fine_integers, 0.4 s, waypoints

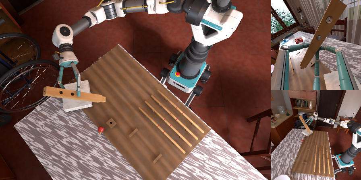R 761 -363 250, 68 68 -29, 27 -59 -76, 19, tips 0 -31 198, 7 7 196, -2 7 196. Base. Camera 875 24 1083, -31 -19 -93, -53 85 0
76143,-36340,24998,-19794,1339,-9698,1910,0,-3127,19846,650,657,19604,-182,711,19630,0,0,0

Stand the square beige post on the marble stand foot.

74266,-44158,24473,-20133,-3847,-13349,3232,0,1369,18154,-884,-2365,18274,1108,-2679,18211,7,16,0
